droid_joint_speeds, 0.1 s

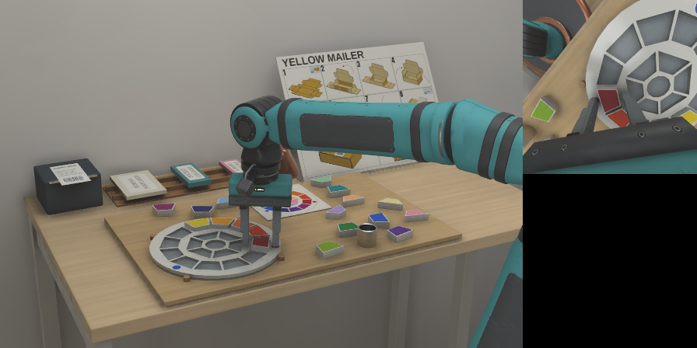R joints -47 -20 118 0 82 57, 328 283 37, 0 0 -100, 18 98 0, 44. Camera -981 401 667, 93 -8 -36, -9 -100 0

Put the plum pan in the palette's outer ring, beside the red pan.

[0.00, -0.01, -0.12, 0.00, 0.13, 0.00, 0.60]
